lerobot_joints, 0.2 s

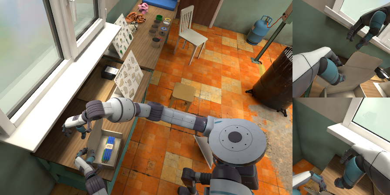R joints 121 3 -48 62 44 -90 39, 965 115 321, -2 13 -99, 99 11 0, 62, tips 21 17 154, 30 99 155, 6 100 155. L joints 119 57 -86 98 87 -21 69, 886 135 198, 11 -86 -49, -99 -11 -2, 11, tips 22 -42 153, 29 -74 154, 6 -74 154. Torso joints 269. Base. Camera 565 532 1328, 7 -64 -77, -95 -27 13
{"right_j1.pos": 121.4, "right_j2.pos": 3.5, "right_j3.pos": -48.5, "right_j4.pos": 62.5, "right_j5.pos": 43.7, "right_j6.pos": -89.7, "right_j7.pos": 39.2, "right_grip.pos": 52, "right_thumb_x.pos": 21.4, "right_thumb_y.pos": 17.0, "right_thumb_z.pos": 153.5, "right_index_x.pos": 29.6, "right_index_y.pos": 99.3, "right_index_z.pos": 154.9, "right_middle_x.pos": 6.0, "right_middle_y.pos": 99.6, "right_middle_z.pos": 154.6, "left_j1.pos": 119.1, "left_j2.pos": 56.6, "left_j3.pos": -85.6, "left_j4.pos": 98.4, "left_j5.pos": 87.2, "left_j6.pos": -21.2, "left_j7.pos": 68.7, "left_grip.pos": 10, "left_thumb_x.pos": 21.9, "left_thumb_y.pos": -42.1, "left_thumb_z.pos": 153.2, "left_index_x.pos": 29.4, "left_index_y.pos": -74.1, "left_index_z.pos": 154.4, "left_middle_x.pos": 5.6, "left_middle_y.pos": -73.8, "left_middle_z.pos": 154.2, "t1.pos": 268.6, "forward.pos": 0.0, "left.pos": 0.0, "turn_left.pos": 0.0}

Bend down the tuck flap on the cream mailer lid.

{"right_j1.pos": 120.2, "right_j2.pos": 3.5, "right_j3.pos": -48.8, "right_j4.pos": 63.7, "right_j5.pos": 43.0, "right_j6.pos": -89.1, "right_j7.pos": 40.2, "right_grip.pos": 52, "right_thumb_x.pos": 21.5, "right_thumb_y.pos": 16.8, "right_thumb_z.pos": 153.5, "right_index_x.pos": 29.6, "right_index_y.pos": 99.5, "right_index_z.pos": 154.9, "right_middle_x.pos": 6.0, "right_middle_y.pos": 99.7, "right_middle_z.pos": 154.5, "left_j1.pos": 119.2, "left_j2.pos": 56.6, "left_j3.pos": -85.6, "left_j4.pos": 98.4, "left_j5.pos": 87.0, "left_j6.pos": -21.2, "left_j7.pos": 68.8, "left_grip.pos": 3, "left_thumb_x.pos": 21.4, "left_thumb_y.pos": -46.1, "left_thumb_z.pos": 153.2, "left_index_x.pos": 29.4, "left_index_y.pos": -69.6, "left_index_z.pos": 154.4, "left_middle_x.pos": 5.6, "left_middle_y.pos": -68.7, "left_middle_z.pos": 154.2, "t1.pos": 268.7, "forward.pos": 0.0, "left.pos": -0.1, "turn_left.pos": 0.0}
